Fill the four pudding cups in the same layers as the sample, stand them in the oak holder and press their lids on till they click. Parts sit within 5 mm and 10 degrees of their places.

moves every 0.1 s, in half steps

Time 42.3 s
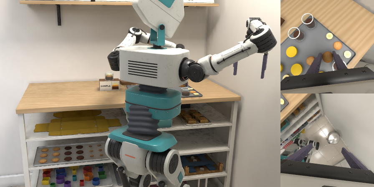C516 R644581640500600500584500445128e629527568 L577621755516594531589500454047e493538736

L514476449
L514492445
L513500447
L508500468
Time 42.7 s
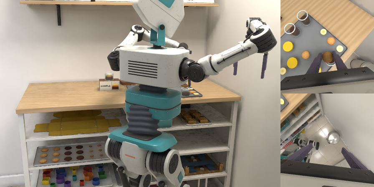C516 R644581640500600500584500445128e629527568 L579619743516594531589500454047e497534733

L502500490497500501500
hold
hold
L504500491
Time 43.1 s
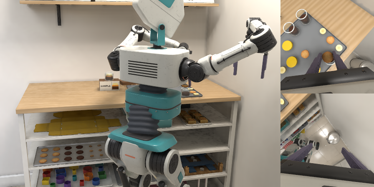C516 R644581640500600500584500445128e629527568 L580619743515594530589500455047e498534733

L506502483
L505506485
L503510493
L501510498
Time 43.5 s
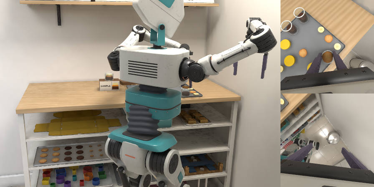C516 R644581640500600500584500445128e629527568 L580621740515594530589500454047e499534732

L500506500501500498515
L500504500500500500514
L500502500500500500500
hold
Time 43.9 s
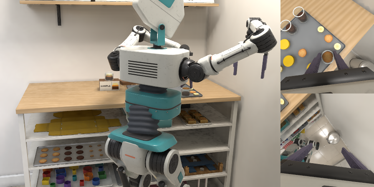C516 R644581640500600500584500445128e629527568 L581622740516594530589500454061e500535733

hold
hold
hold
hold
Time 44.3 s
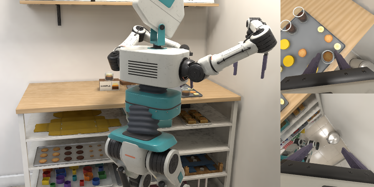C516 R644581640500600500584500445128e629527568 L581622740516594530589500454061e499535733

L505490504502506501500
L508482510503514499500
L515486516503522497500
L519494522506528496500
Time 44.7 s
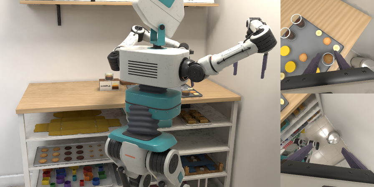C516 R644581640500600500584500445128e629527568 L583619743521593530582500443061e498535733

L522500523506532496500
L522502523504534495500
L522504523504534495500
L521504525505532494500
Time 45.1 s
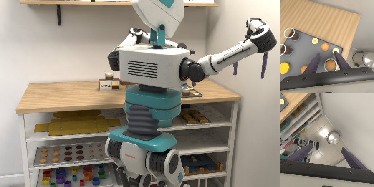C516 R644581640500600500584500445128e629527568 L588620748531591527565500424061e495538736

L522506523503532493500
L522508523503532493500
L520512523504532495500
L520514523504534495500e489524510
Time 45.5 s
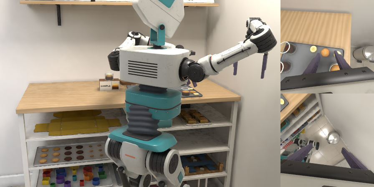C516 R644581640500600500584500445128e629527568 L593622753541589520544500410061e492544739

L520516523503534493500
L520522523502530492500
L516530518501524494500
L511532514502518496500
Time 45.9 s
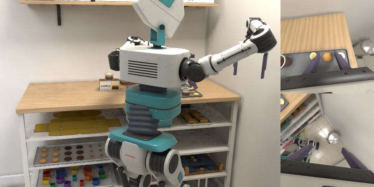C516 R644581640500600500584500445128e629527568 L597627757548587512525500403061e491552741

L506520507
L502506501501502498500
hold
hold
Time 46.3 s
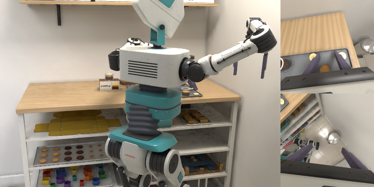C516 R644581640500600500584500445128e629527568 L597629758549586511522500402061e491554742

hold
L487494500
L471490502
L455492506
